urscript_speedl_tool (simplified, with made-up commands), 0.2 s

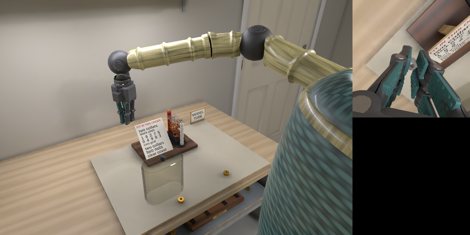R -210 463 836, -1 100 1, 88 1 -47, 11. Base. Camera 648, -1 49 87, 100 2 0

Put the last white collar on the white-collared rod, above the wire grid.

speedl(in_tool([0.167, 0.185, -0.028, -0.01, 0.00, -0.05]), a=5)
rq_move(236)
set_base([0.000, 0.000, 0.00])
